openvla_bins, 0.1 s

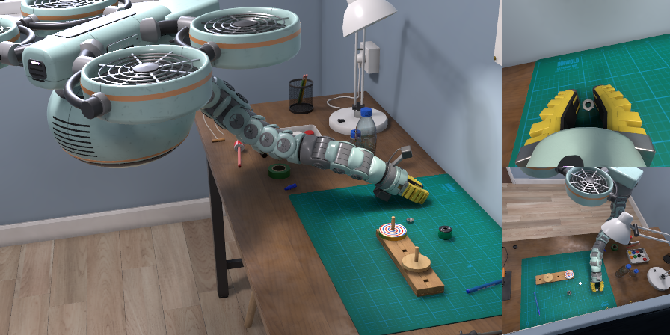R 430 63 1912, 86 39 33, 15 43 -89, 22. Camera 1694, -5 -90 -44

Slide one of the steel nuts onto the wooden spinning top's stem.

128 128 128 128 128 128 42
